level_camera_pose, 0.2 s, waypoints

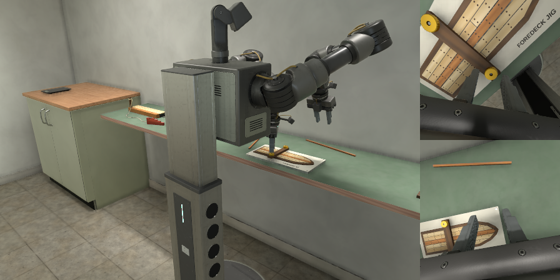R 487 447 1445, 27 92 28, 72 0 -69, 42. L 268 586 1481, 0 100 0, -25 0 -97, 38. Base. Camera 651, -1 34 94, 100 4 0
R622612611527592528572500431042 L567646620500600500475500403038 B500500500

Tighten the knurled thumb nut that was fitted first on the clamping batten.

L567647620500600500478500402038
